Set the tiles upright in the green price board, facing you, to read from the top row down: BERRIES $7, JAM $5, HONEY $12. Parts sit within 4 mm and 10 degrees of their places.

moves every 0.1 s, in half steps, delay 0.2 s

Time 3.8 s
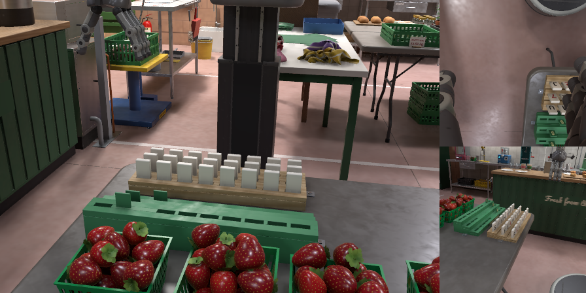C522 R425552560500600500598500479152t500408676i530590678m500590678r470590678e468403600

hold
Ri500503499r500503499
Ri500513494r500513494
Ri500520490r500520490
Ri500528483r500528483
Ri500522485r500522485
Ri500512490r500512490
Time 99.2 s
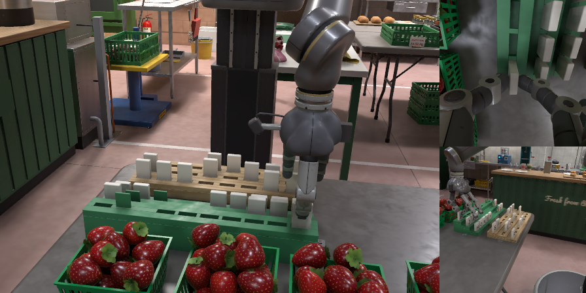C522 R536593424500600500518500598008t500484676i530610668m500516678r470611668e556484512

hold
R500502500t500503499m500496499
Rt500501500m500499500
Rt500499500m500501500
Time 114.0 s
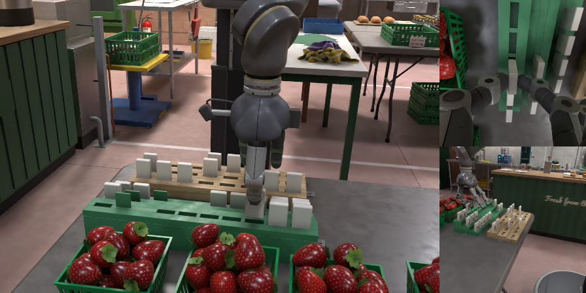C522 R515589427500600501518499598008t500483676i530611667m500514679r470612668e550477509

hold
R500504500
R500508500
R500514500
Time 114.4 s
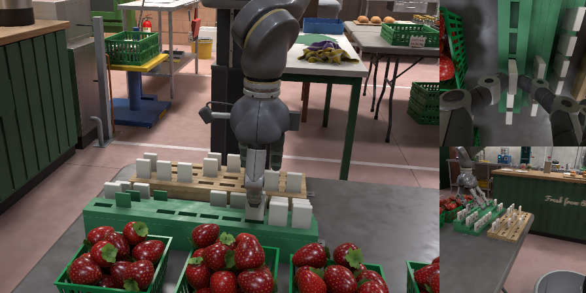C522 R515590427500600500518500598008t500483676i530611667m500514679r470612668e550478509

R500516500
R500514500
R502512501
hold
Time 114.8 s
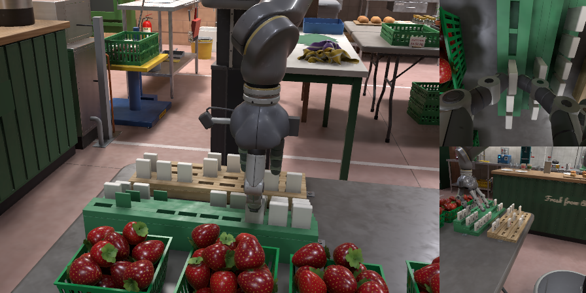C522 R515593427500600500518500598008t500483676i530611667m500514679r470612668e549480509

hold
hold
R500502500t500502500m500497499r500503498
Rt500501500m500499500r500501500
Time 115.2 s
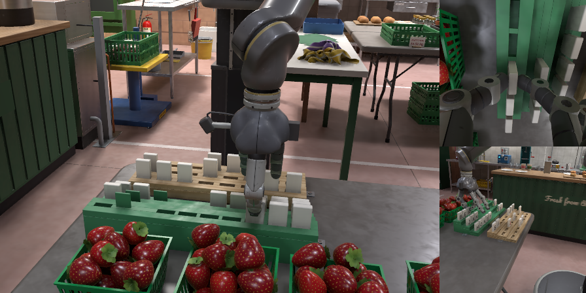C522 R515594427500600500518500598008t500483676i530611667m500514679r470612668e549480509

Rt500498500m500501500
R499498502t500497500m500503500
R499488502t500496500m500504500r500498501
R499474502t500495500i500504497m500505500r500503498
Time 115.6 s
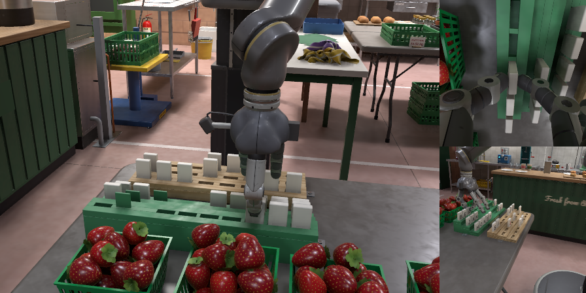C522 R515594427500600500518500598009t500483676i530611667m500515679r470612667e549481509

R496458505t500497499i500508494m500503499r500508494
R489450516i500510493r500511492
R472464540i500508494r500509493
R457486565i500506495r500506495e521456514
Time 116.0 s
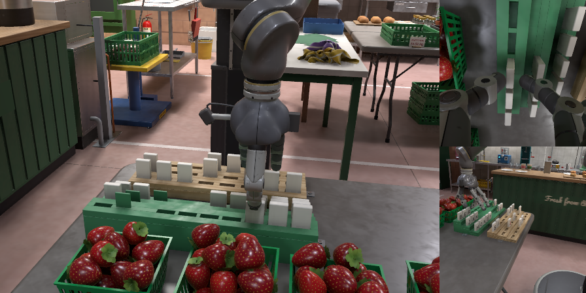C522 R515589428500600500518500598018t500478676i530614665m500520679r470615666e550476510

R450504578e519466514
R446512583i500503498r500502498
R446516585
R446520585r500501499
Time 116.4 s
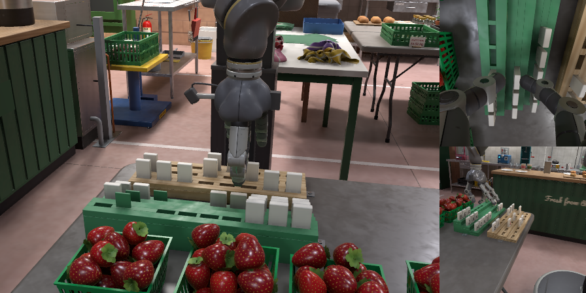C522 R507585440500600499518501598019t500478675i530623658m500520678r470623658e554467512

R446518583r500503497
R448518583
R446518583
R446520583
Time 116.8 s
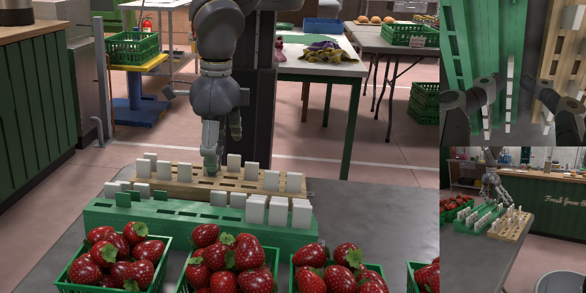C522 R495589459500600500518500598019t500478675i530625657m500520678r470622659e553460513

R452520576
R457518565e477498492
R471514544e485504494
R482510526
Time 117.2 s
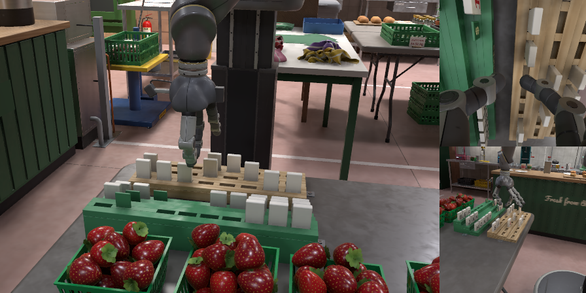C522 R483594478500600500518500598019t500478675i530625657m500520678r470623659e546456511

R493506511
hold
hold
hold
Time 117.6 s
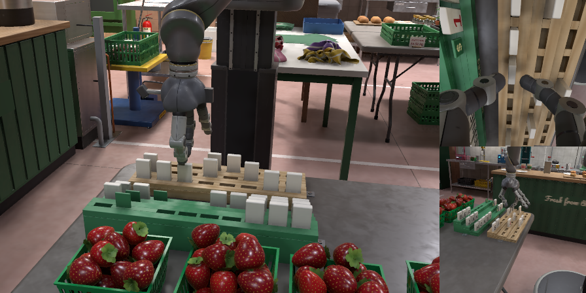C522 R480595483500600500518500598019t500478675i530625657m500520678r470623659e544457510

R500512500
R500526500
R500528500
R500522500
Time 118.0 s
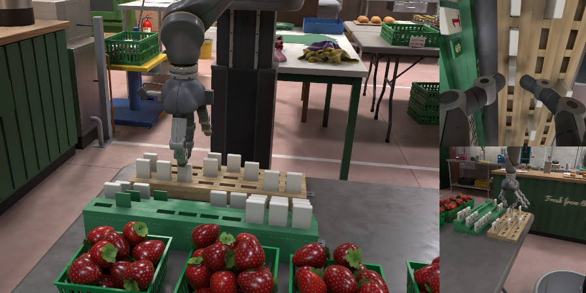C522 R480597483500600500518500598019t500478675i530625657m500520678r470623659e544458510

R500514500
R499510502
hold
hold
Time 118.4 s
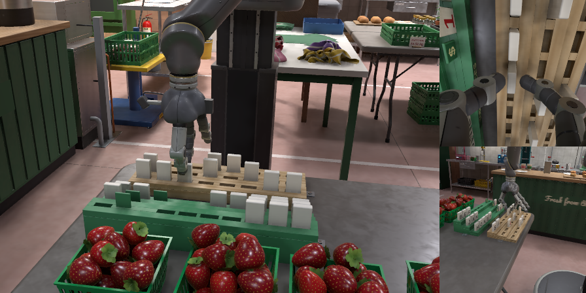C522 R480602483500600500518500598019t500478675i530625657m500520678r470623659e543461509

hold
Rt500504500m500495500r500502498
hold
Rm500495500
Rt500504501m500495500
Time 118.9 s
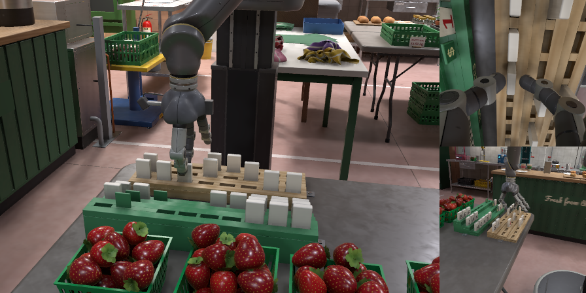C522 R480602484500600500518500598016t500479675i530625657m500518678r470622659e543462509

Rt500504501m500495500
Rt500499500m500499499
Rt500502499i500498502m500496498r500501499
Ri500496504r500499501
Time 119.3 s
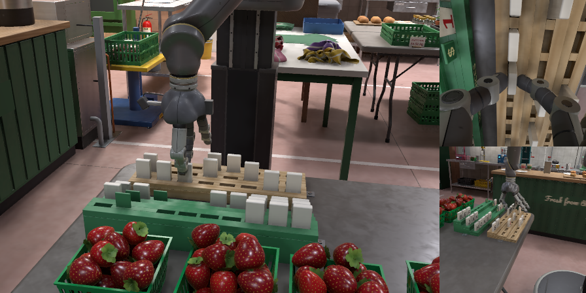C522 R480602483500600500518500598009t500482676i530625657m500514679r470621660e543462509

R500494500t500504499i500494505m500494499r500498502
R500484500r500498502
R501466498i500496503r500498502
R501448496i500495504m500495498r500498502
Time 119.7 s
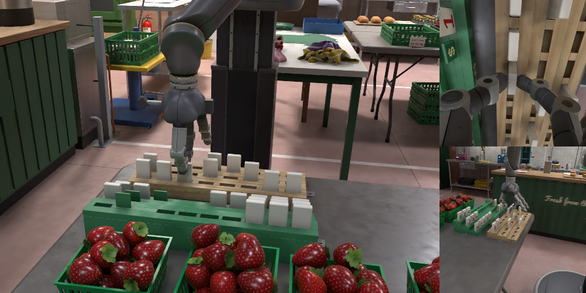C522 R480601483500600500518500598008t500482676i530620661m500514678r470620662e543461509

R510446480i500495504
R523460454
R532474428
R540484414
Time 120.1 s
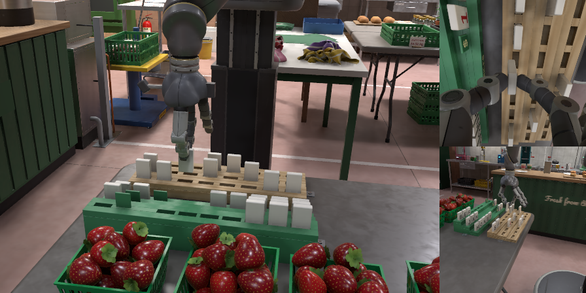C522 R481591480500600500518500598008t500482676i530615665m500514679r470616664e545454511

R541490410
R544492406
R542492408
R542490408e502540492
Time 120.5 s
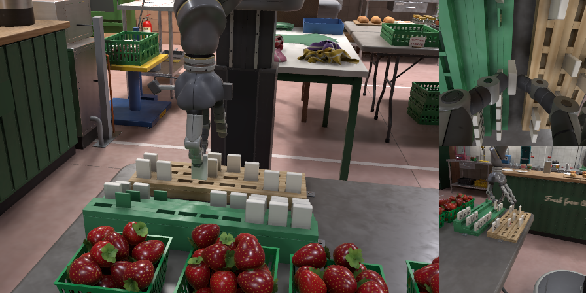C522 R490588461500600501518499598008t500482676i530613666m500514679r470616665e550458512

R542492408
R544494408
R537498419
R528504437
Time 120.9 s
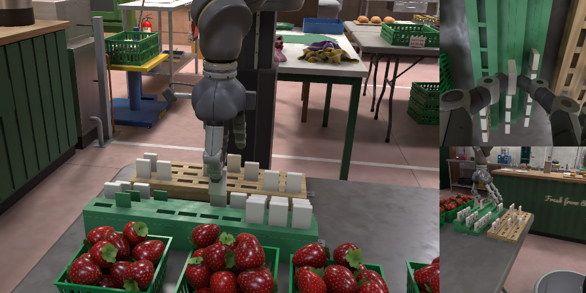C522 R501586439500600501518499598008t500482676i530613666m500514679r470616665e549469510

R517512461
R506522485
R502520499
R500510500
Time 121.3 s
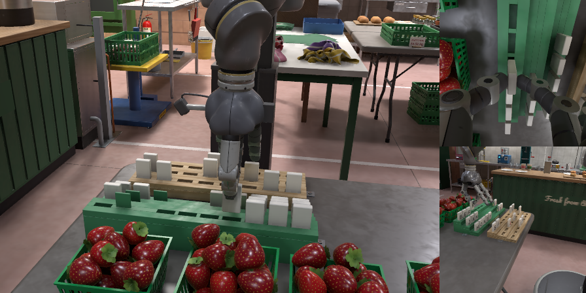C522 R505587429500600501518499598008t500482676i530613666m500514679r470616665e546475508

hold
R498500499498500499500
hold
hold
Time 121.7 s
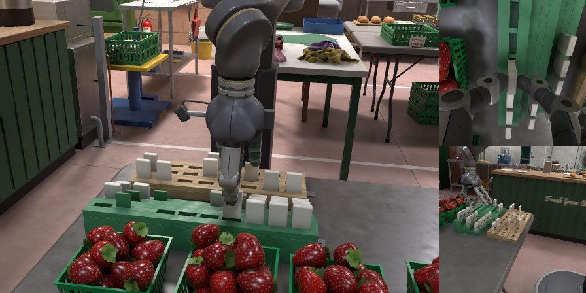C522 R505590429500600500518500598008t500482676i530613666m500514679r470616665e545477508

R501502502
R501508502
R499514502
R499516502
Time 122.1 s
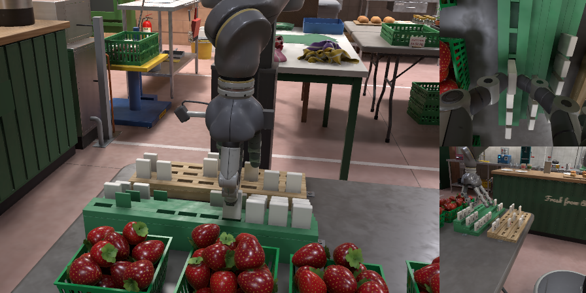C522 R505590429500600500518500598008t500482676i530613666m500514679r470616665e546476508

R500514500
R500512500
hold
hold
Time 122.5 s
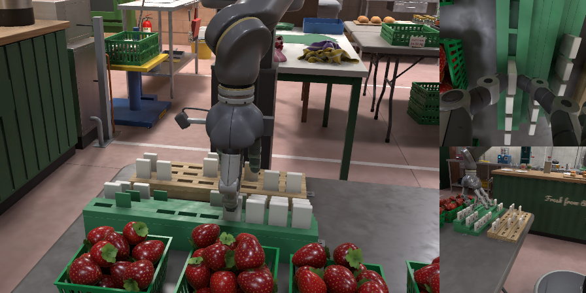C522 R505593429500600500518500598008t500482676i530613666m500514679r470616665e545478508

R500500500
hold
Rt500503499m500496499r500501499
R499502502t500501500m500499500
Rt500499500m500501500r500501500
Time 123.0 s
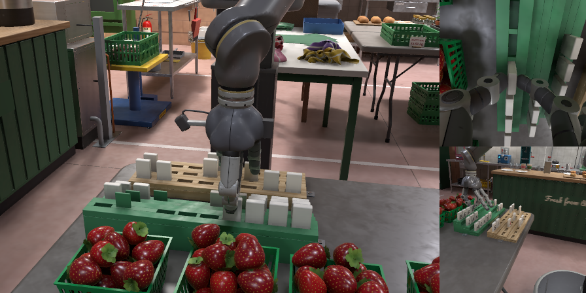C522 R505594429500600500518500598008t500482676i530613666m500514678r470615665e545479508

Rt500497500m500502500
R500498500t500496500m500503500
R500488500t500495500m500505500r500501500
R498476501t500497500i500503498m500505500r500501499
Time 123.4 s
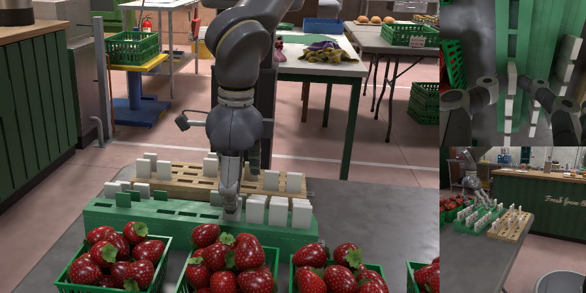C522 R505594430500600500518500598011t500480676i530613666m500515679r470615665e545479508

R494464507t500499500i500507495r500506496
R489458518i500508493r500507494
R472472540r500507494
R458492563i500505496m500500499r500505496e512466508
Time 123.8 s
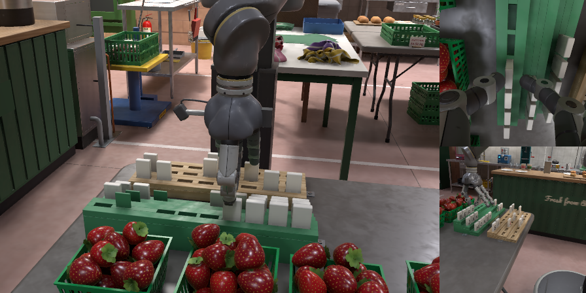C522 R504588431500600499518501598020t500477676i530618663m500520679r470618663e546475508

R447506579
R444512582
R444514584i500505496
R444514584i500504496
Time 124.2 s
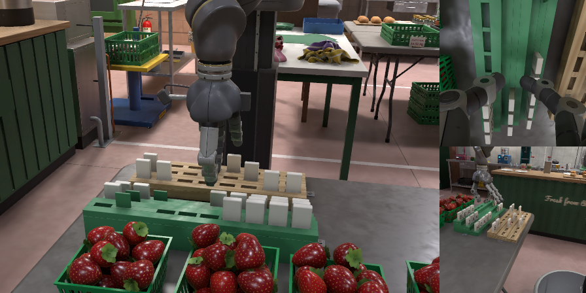C522 R493587447500600499518501598019t500477676i530621660m500520678r470625657e548465510

R444516584i500503497
R444514582
R444516584e474486495
R444516582e471494492
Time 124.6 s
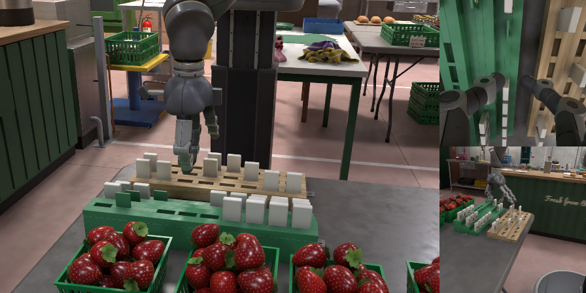C522 R481591466500600499518501598020t500477676i530625657m500520678r470624657e544459510

R450516576r500500499e465492492
R455514565502500501500e467494493
R468512547r500501499
R482510526r500503497
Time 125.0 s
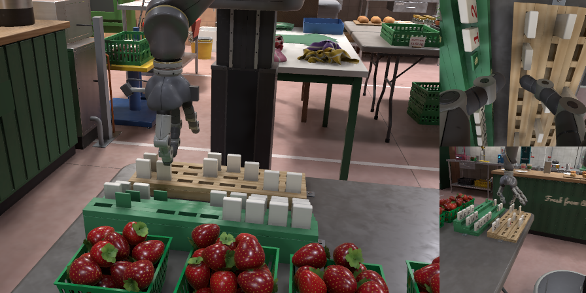C522 R471594480500600499518501598020t500477676i530625657m500520678r470623659e538457508

R493506511r500503497
R499502504r500505496
hold
Rr500505496
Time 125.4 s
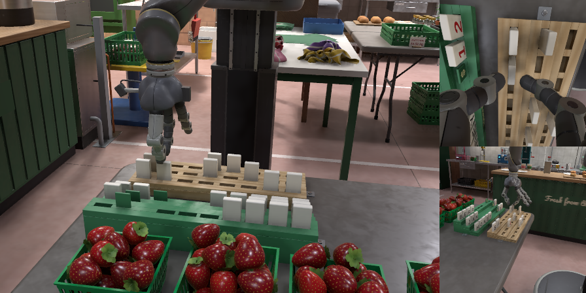C522 R467596486500600500518500598020t500477676i530625657m500520678r470620661e534457507

R501502498
R501512498r500501499
R500524500
R499526502
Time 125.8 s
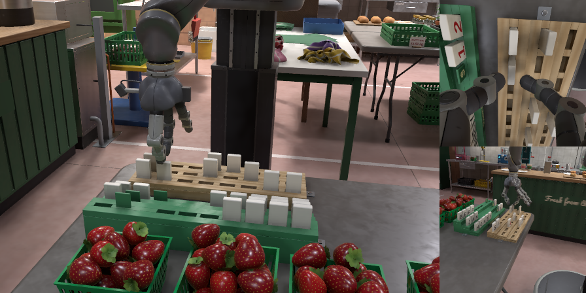C522 R467596486500600500518500598020t500477676i530625657m500520678r470625657e534457507

R500522500
R498516499
R498510499
R500504500
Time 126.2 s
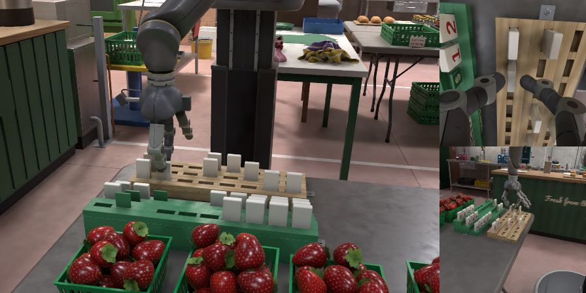C522 R467602486500600500518500598020t500477676i530625657m500520678r470625657e533462506

hold
Rt500505499m500496500
Rt500506499
Rt500506500m500496500
Rt500505500m500495500
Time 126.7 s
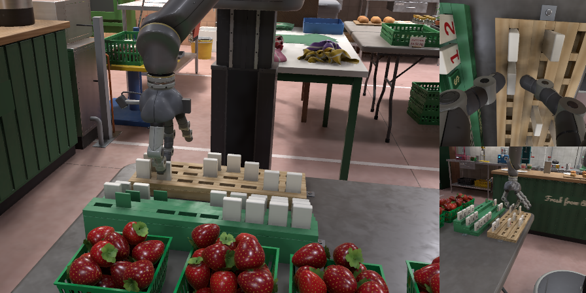C522 R467602486500600500518500598018t500478676i530625657m500520678r470625657e533462506

Rt500504500
Rt500501500m500499500
Rt500502499i500496504m500496498r500497502
Ri500493506r500495505
R500498500t500504499i500493506m500494498r500493506
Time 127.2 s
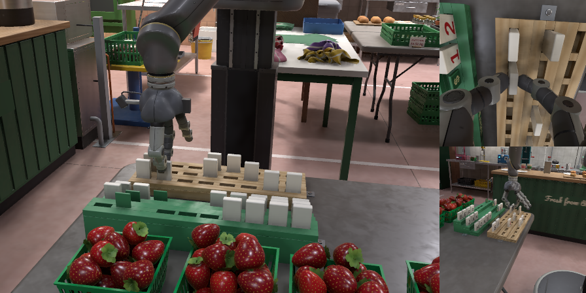C522 R467602486500600500518500598009t500483676i530625657m500516679r470625657e533462506

R500488500r500492506
R500474500i500495504
R501456498i500495503r500495503
R505446491i500496503r500496503
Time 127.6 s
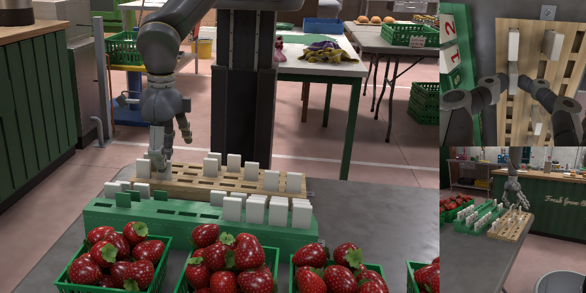C522 R467601486500600500518500598008t500484676i530618662m500515678r470618663e533461506

R518452465i500497502
R531468438i500497502
R539480419
R545488411
